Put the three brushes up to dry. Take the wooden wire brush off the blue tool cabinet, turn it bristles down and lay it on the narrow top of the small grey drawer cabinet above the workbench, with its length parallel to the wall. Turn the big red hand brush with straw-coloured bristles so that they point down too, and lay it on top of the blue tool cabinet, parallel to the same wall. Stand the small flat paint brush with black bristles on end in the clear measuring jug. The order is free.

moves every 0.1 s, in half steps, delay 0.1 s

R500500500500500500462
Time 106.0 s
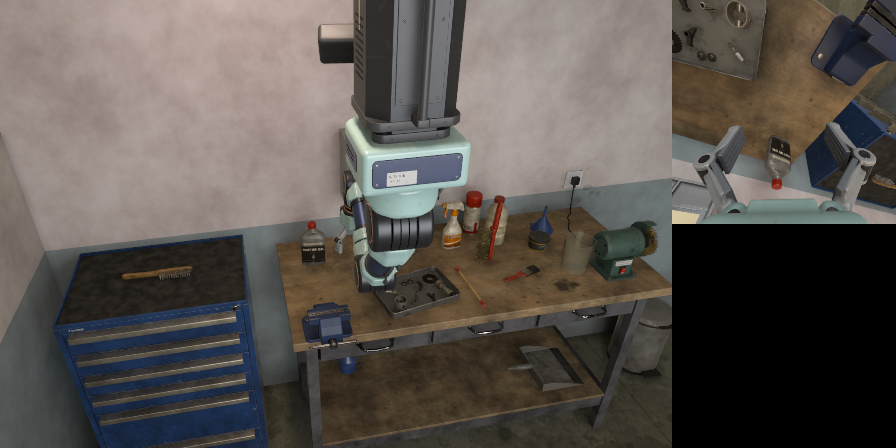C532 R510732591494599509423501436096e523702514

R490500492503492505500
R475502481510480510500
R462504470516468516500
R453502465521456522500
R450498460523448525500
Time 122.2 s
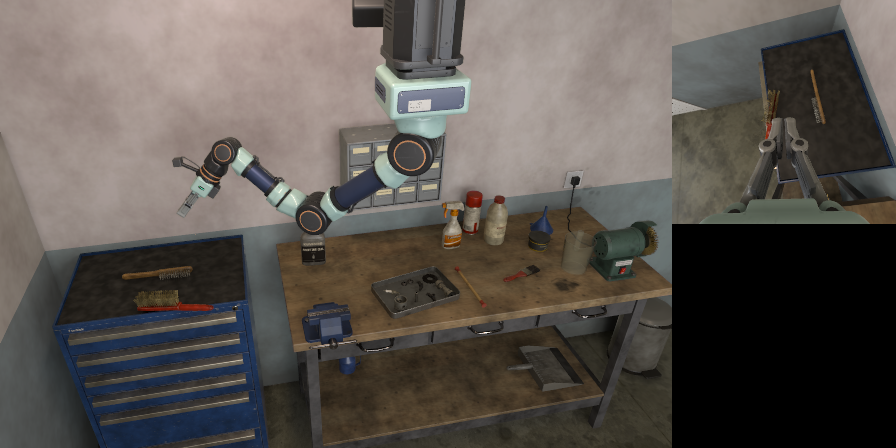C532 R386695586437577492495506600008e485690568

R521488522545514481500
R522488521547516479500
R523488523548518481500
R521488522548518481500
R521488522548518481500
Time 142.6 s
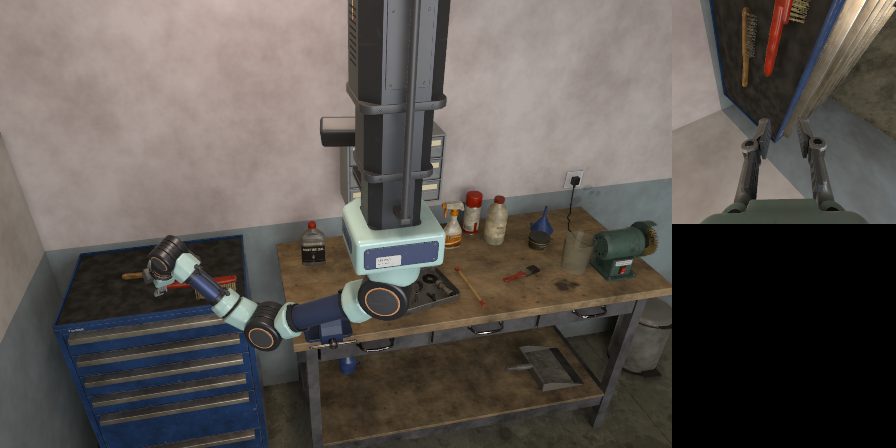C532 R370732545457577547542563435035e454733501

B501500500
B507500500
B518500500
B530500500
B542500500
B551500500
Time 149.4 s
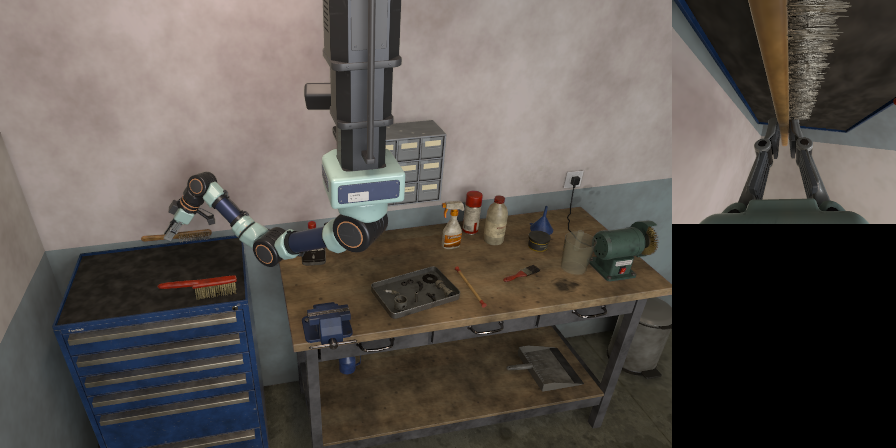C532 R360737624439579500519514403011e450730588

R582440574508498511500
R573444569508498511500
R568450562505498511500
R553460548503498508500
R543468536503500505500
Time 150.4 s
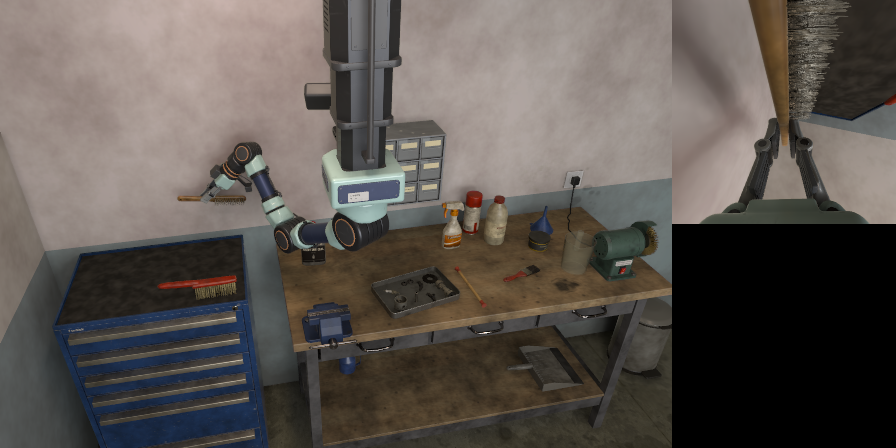C532 R386717647429570504518524405011e464730604

B495496500
B489490500
B480483500
B472477500
B466470500
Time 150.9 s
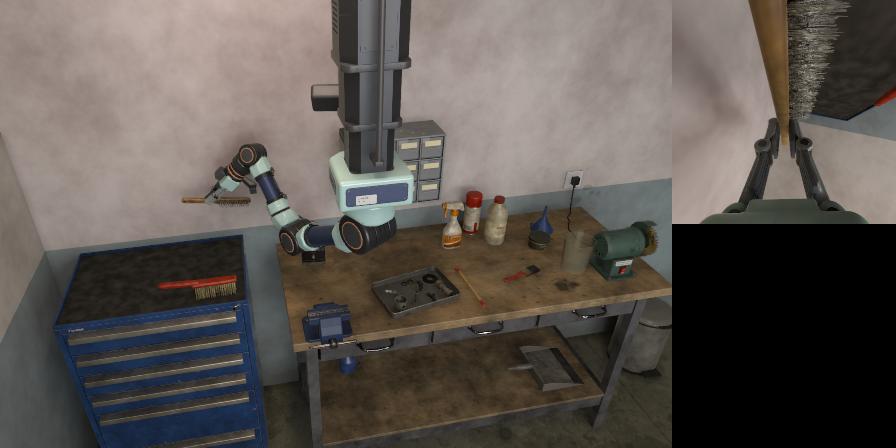C532 R392717642429570504518524405011e468730600

B461465500
B456462501
B452460501
B449457500
B449456500
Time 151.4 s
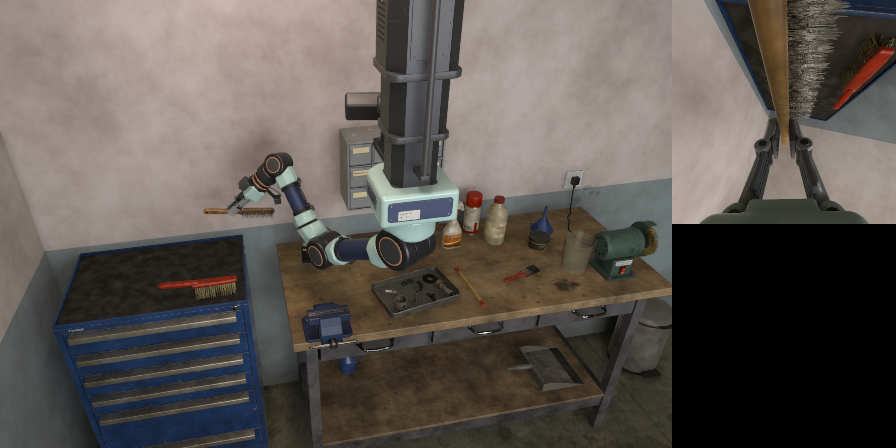C532 R416717622429570504518524405011e491730581

B451457500
B453460500
B456463500
B461467501
B467472501
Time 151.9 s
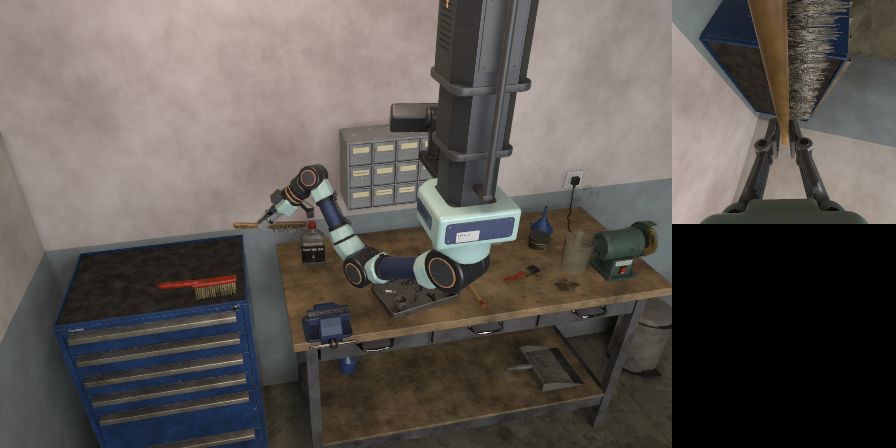C532 R443717601429570504518524405011e518730559

B474478500
B482484500
B490491500
hold
hold
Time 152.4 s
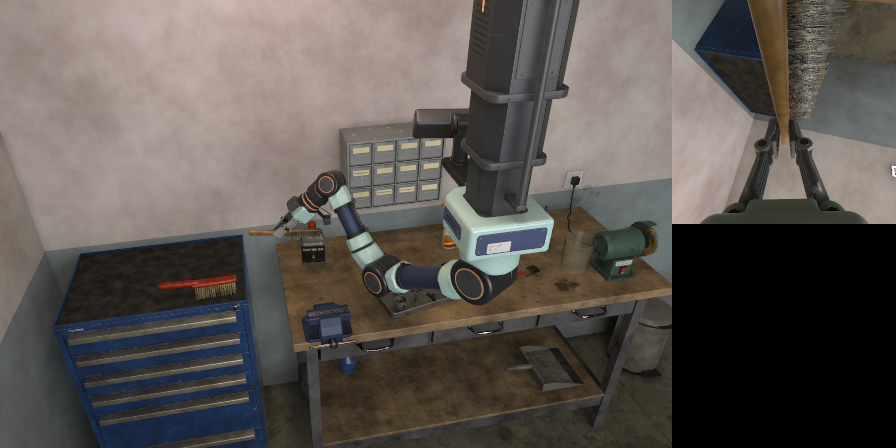C532 R454717591429570504518524405011e532730548

hold
hold
hold
R516482513503502500500
R535464529507502503500
R551448545511504502500
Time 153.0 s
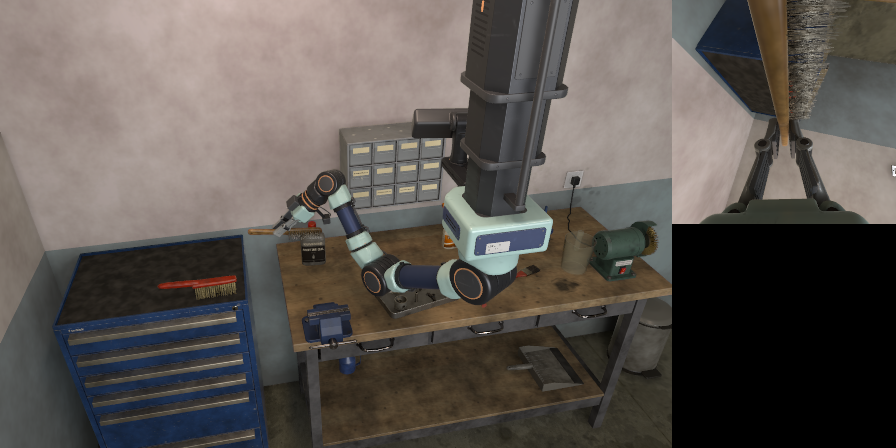C532 R455716593429570505517525405011e532730549

R558438552515506504500
R563430558520506503500
R568426562522506504500
R568426562523506506500
R570426561525508504500
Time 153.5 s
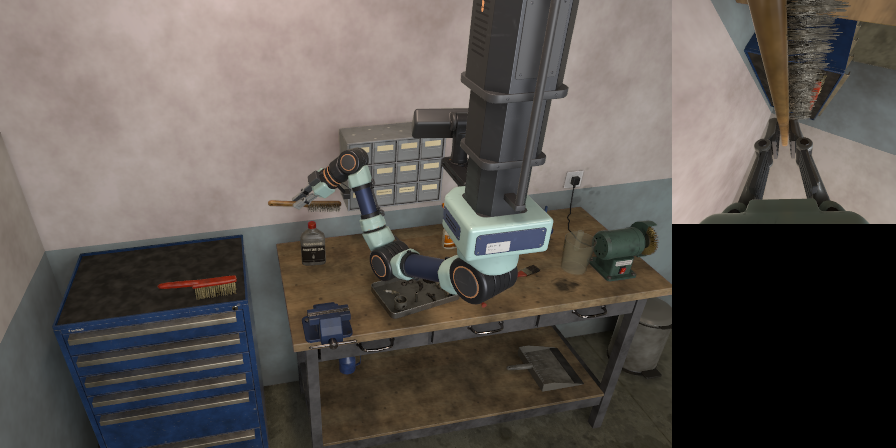C532 R471699607427565519512540409011e538723558

R568426562527508503500
R569426564527506503500
R568428565527506503500
R567428563527506503500
R569428564528504502500
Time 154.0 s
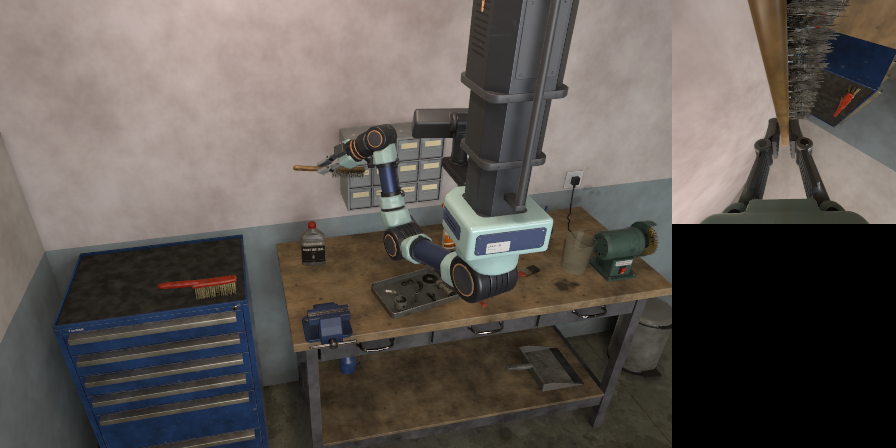C532 R491678624426556538505561421011e548713568

R570432565530504501500
R570436568530504501500
R571438570530504501500
R572440571532504500500
R573446573532504500500
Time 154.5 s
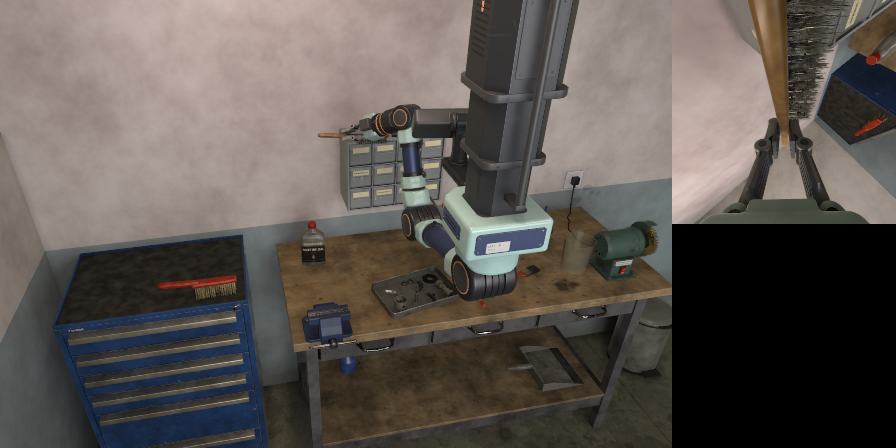C532 R510660643427542554503581441011e562702576

R576456576534502500500
R577470578534502500500
R570492571533502499500
R559514563530502498500
R536534541523502498500
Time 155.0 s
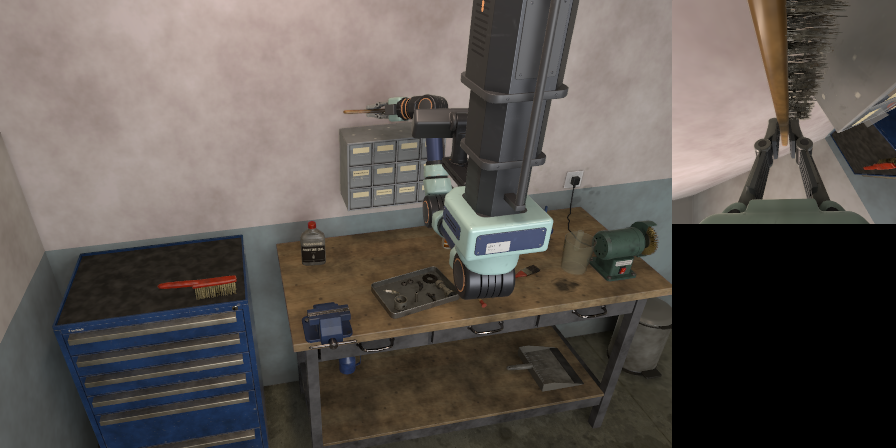C532 R531650663428524565503595468011e576696579

R515542518514500500500
R503530505
hold
hold
hold
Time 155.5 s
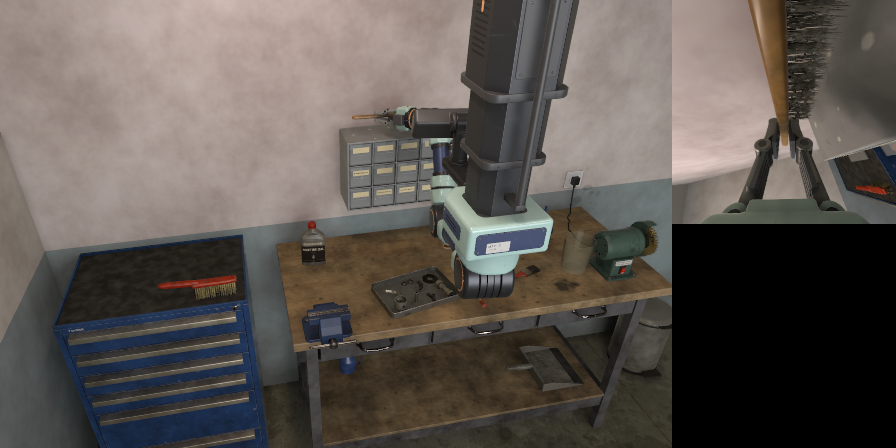C532 R536657669429517568504598479011e579704578

hold
hold
R498500501
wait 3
R500518500
R500536500
R500538500
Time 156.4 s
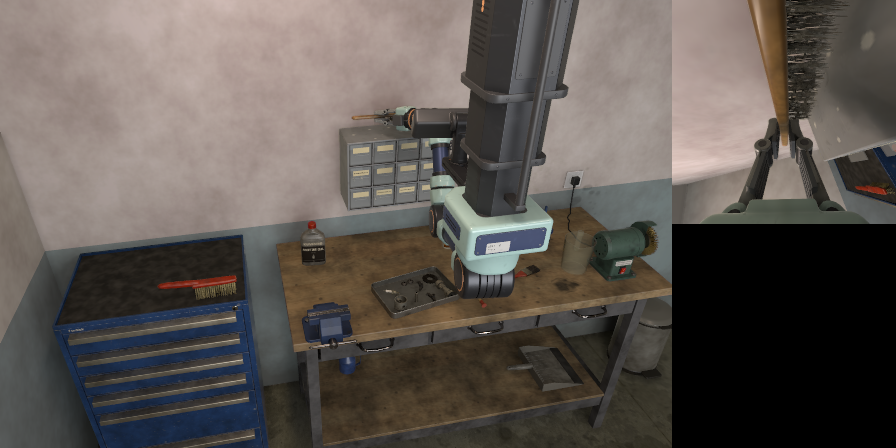C532 R536658669429517568504598479011e579705578

R500532500
R500526500
R500520500
hold
R500502500
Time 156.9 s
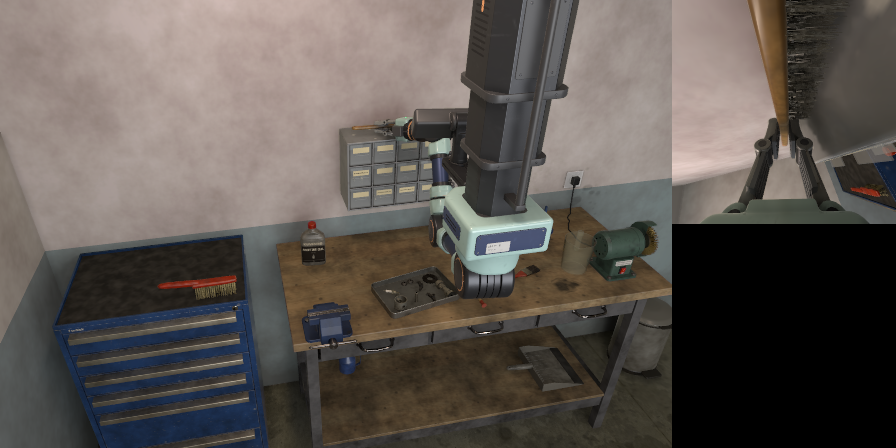C532 R536666669429517568504598479011e579711576

hold
hold
R500500500500500500518
hold
hold
hold
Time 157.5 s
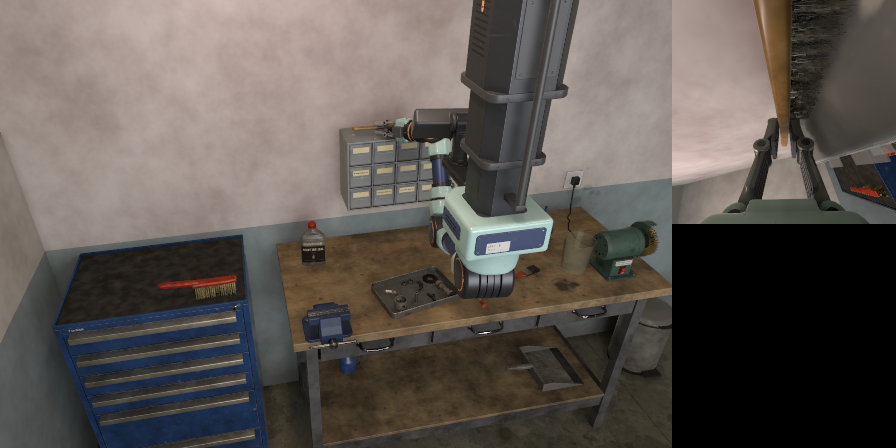C532 R536667669429517568504598480018e579712576

hold
hold
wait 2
R512498489
R527496476
R539494465504500495500
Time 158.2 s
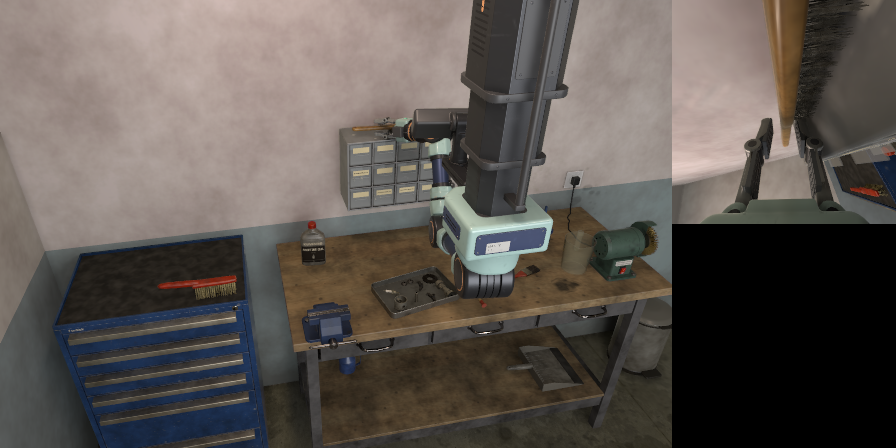C532 R536666668429517568504598480029e580712576

R543492460509498489500
R548498457520494473500
R552506456531492456500
R555516456537492445500
R556524458542490438500
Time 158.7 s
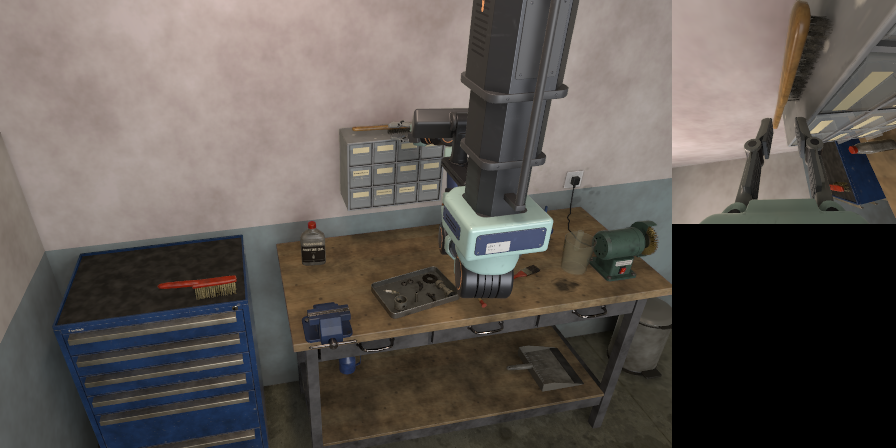C532 R549666657431521569524597494029e587717574

R556534461543488436500
R556536461542488434500
R553542465539488434500
R555546466538490432500
R551548469535490431500
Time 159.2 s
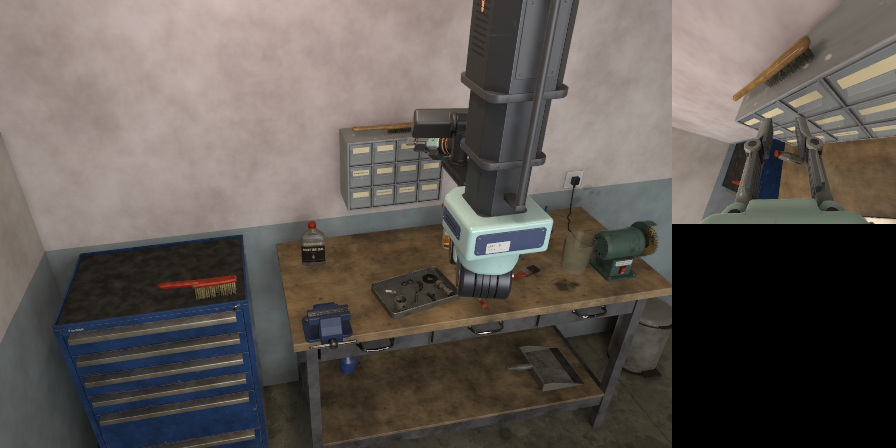C532 R564675646440532573572562532029e594725570

R550552470532488434500
R550556470529488430500
R550556470526490433500
R550560470525490431500
R549562473520490432500
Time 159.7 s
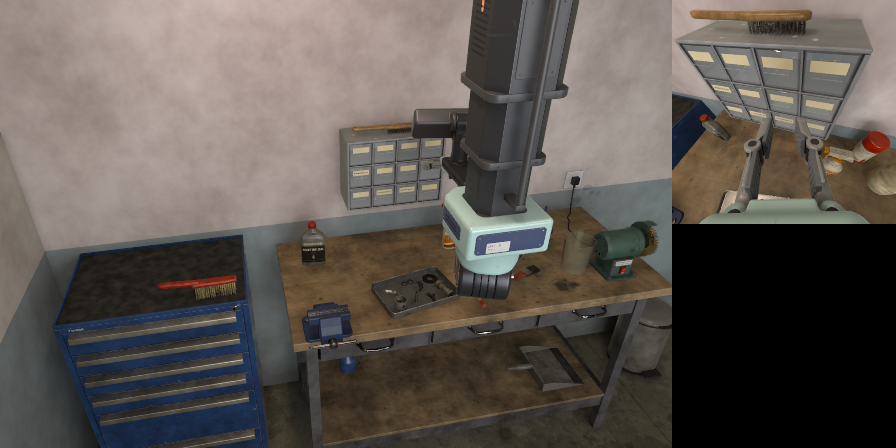C532 R578689638456542579587497549029e598735563

R549564473515492431500
R551566472512492430500
R548566471506492432500
R549568473503492432500
R551570472499490432500
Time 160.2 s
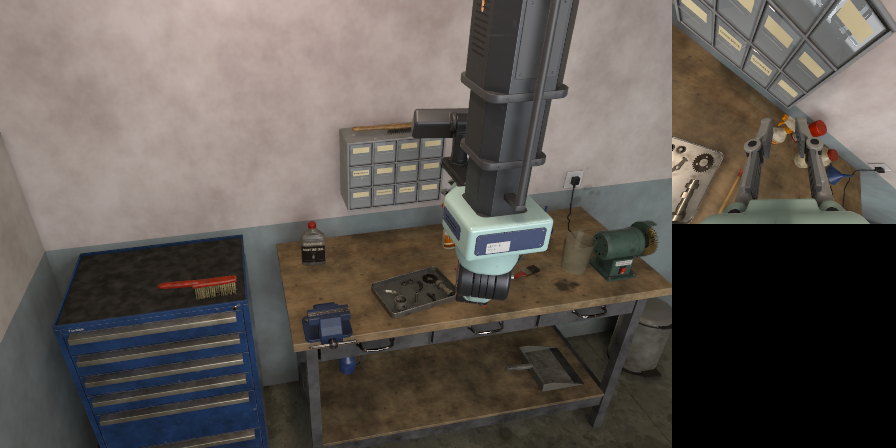C532 R592706630480551583561440552029e597747553

R553570470494492436500
R553572470488492438500
R551574469483492438500
R551572469479492442500
R551572469474492442500
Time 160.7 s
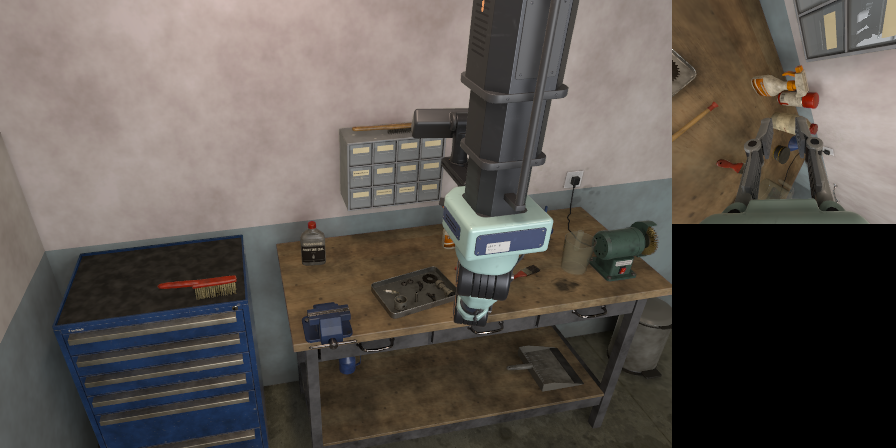C532 R606725622506561579513421560029e594758542

R553570470470492447500
R554572469464490449500
R556570468461490454500
R554570469458490458500
R554568469456490462500
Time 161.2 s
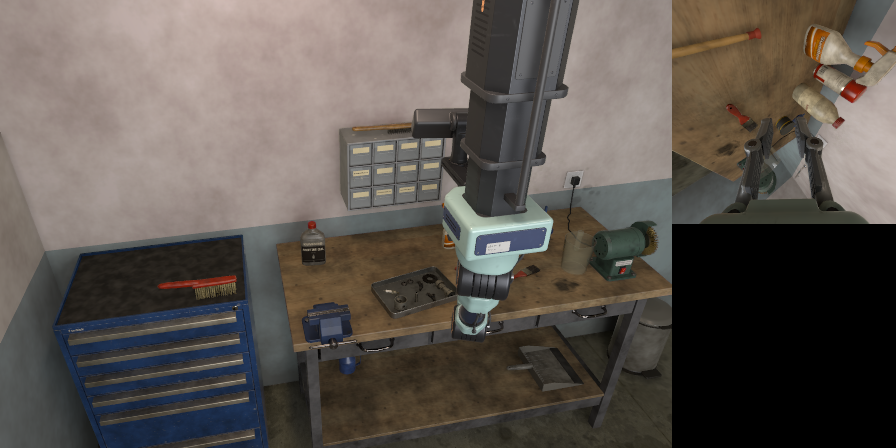C532 R620744613532573561473445579029e592764533

R553564470453490467500
R548560478454492473500
R543556484458492478500
R534546493469494487500
R526536502481496494500
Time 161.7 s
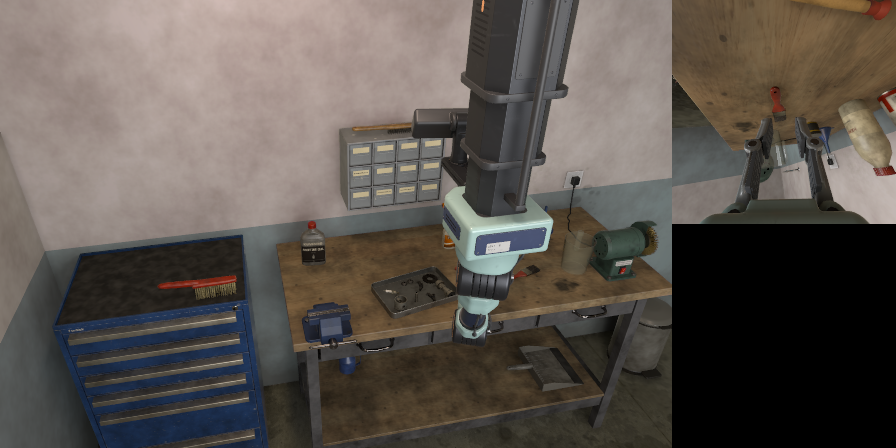C532 R634762607549581533456490589029e592765531

R515520504489498495500
R504506502496500498500
hold
hold
R510518508501502502522
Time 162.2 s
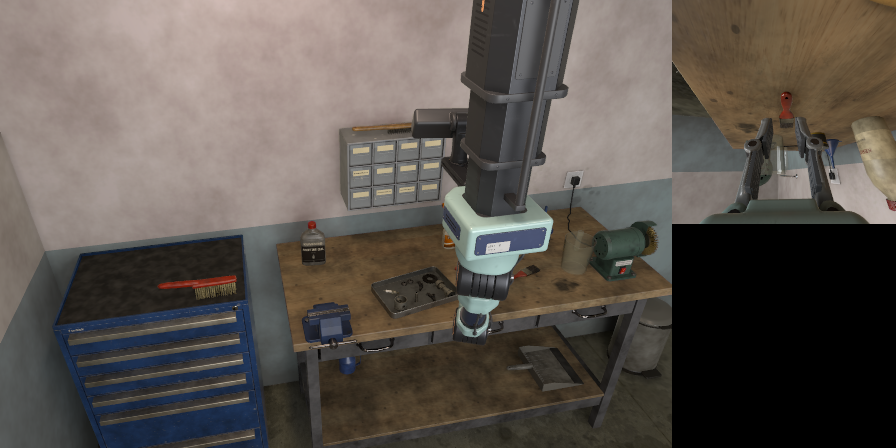C532 R638767607551582526454501589029e593764532

R520538515
R526544516
R523538516502500499500
R521534512
R519530509
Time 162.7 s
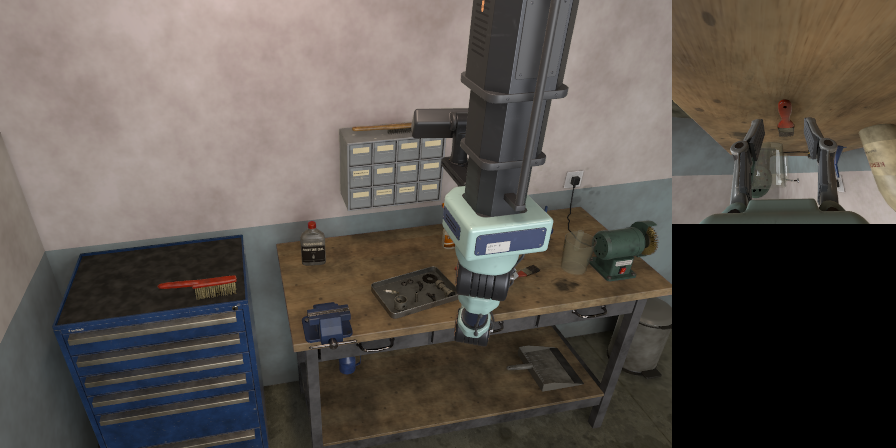C532 R642775610551582526455500589051e594764531

R513522505
R508516504
R504510502
R503502500
hold
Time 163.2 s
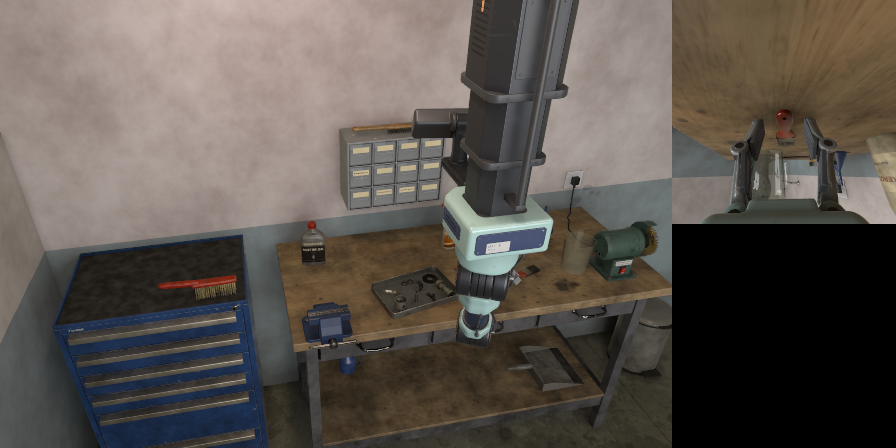C532 R646781612551582526455500589051e595765530

hold
R500500500500500500460
R500500500500500500460
R500500500500500500460
R500500500500500500461
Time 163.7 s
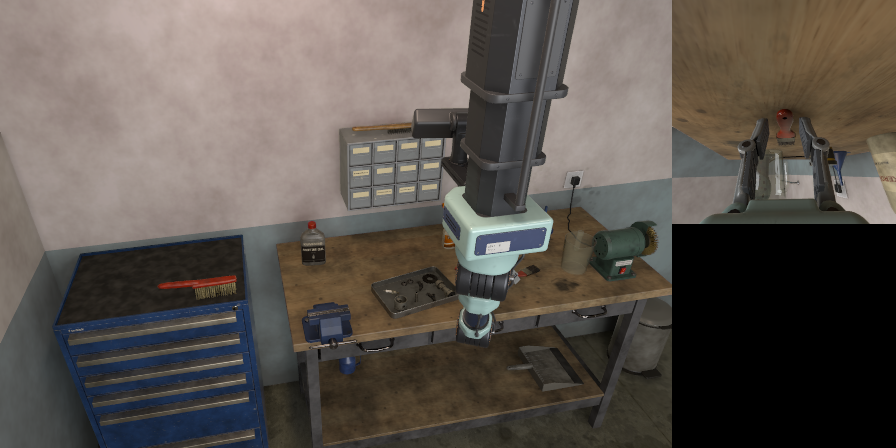C532 R646781612551582526455500589034e595765530

hold
hold
hold
hold
hold
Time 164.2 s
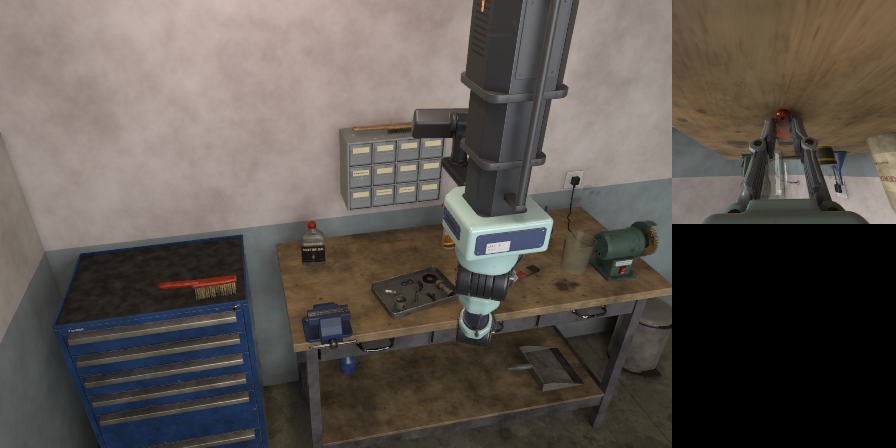C532 R646781612551582526455500589020e595765530

hold
R500482500
R500464500501502502500
R505448504512514506500
R512440506522526511500
R521430509529534516500
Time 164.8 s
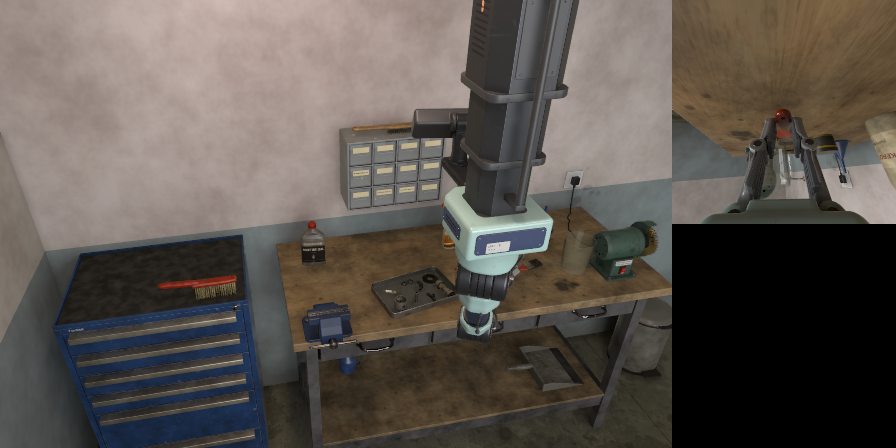C532 R647772612550582528462492592020e596763533

R531420513535540519500
R542410514539546521500
R548406515542548524500
R554406518541548527500
R559412517541548527500
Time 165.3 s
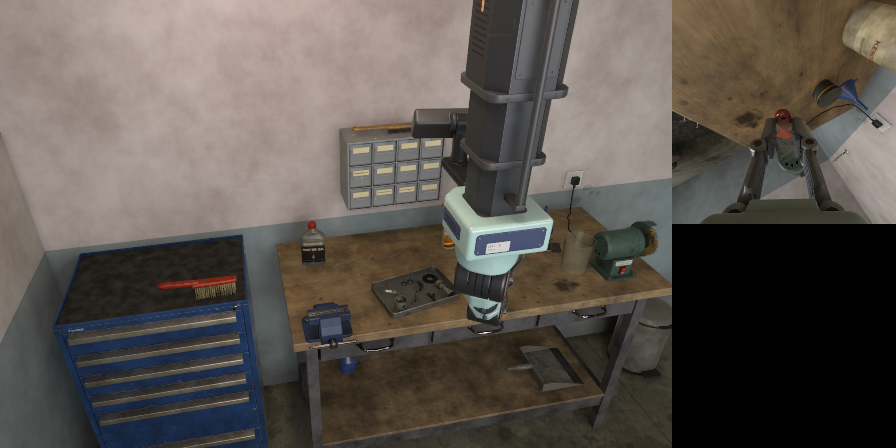C532 R657749616546581537505456590020e605755542

R563414517541548527500
R566418517541548530500
R567422519542548532500
R570424519542548532500
R571430518541548534500
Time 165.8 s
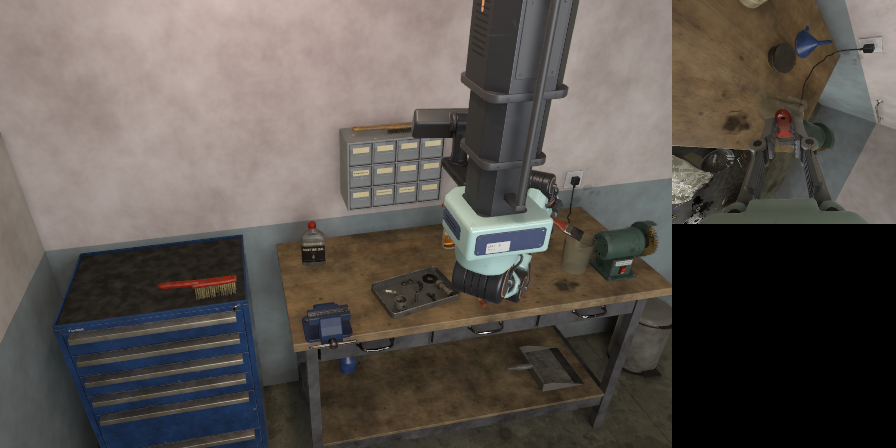C532 R675726621543577547556437553020e621740551

R574434519543550536500
R574442519542550539500
R575452520544552542500
R573468520543550543500
R570480519542550546500
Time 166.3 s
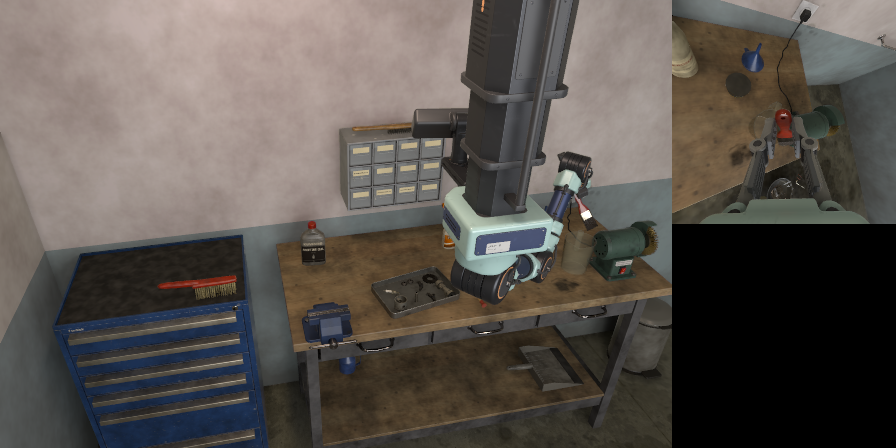C532 R695710626539572557590456494020e635724552

R558500516538546544500
R544518513535542539500
R526534509526530530500
R512542504515518518500
R503530500506508508500
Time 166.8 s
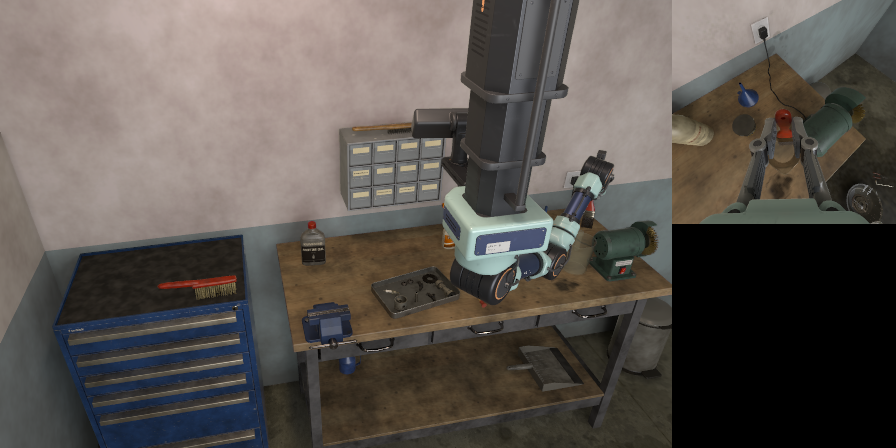C532 R708713630536567565588497453020e642718549

R498510501502502503500
hold
hold
R500528500499500498500
R500556500
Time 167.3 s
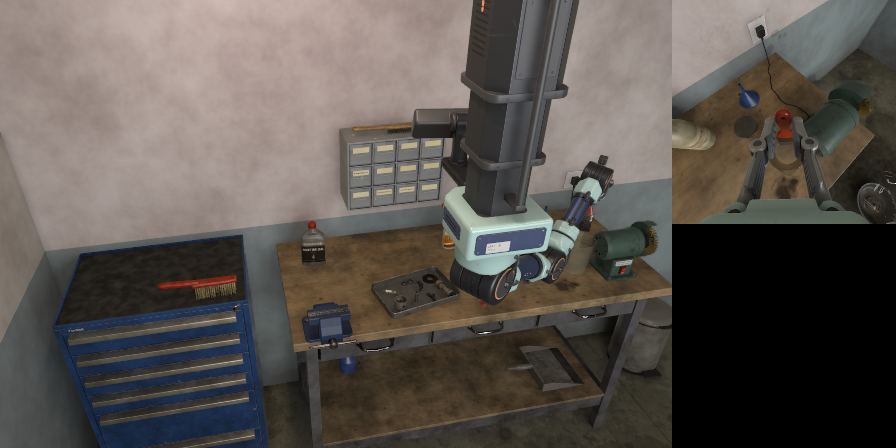C532 R708716630536567565587500451020e642721548

R498576501
R501582502
R500580500
R499576498
R500564500
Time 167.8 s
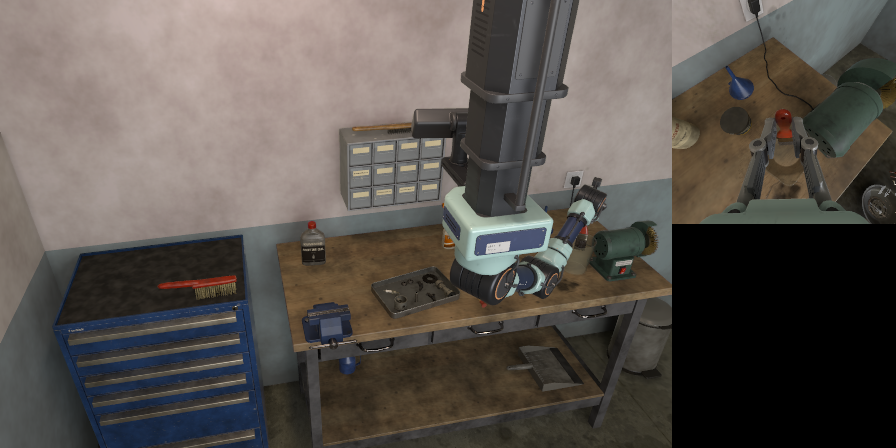C532 R708737630536567565587500451020e638731544

R500556500
R500544500
R499540498
R499532498
R500520500
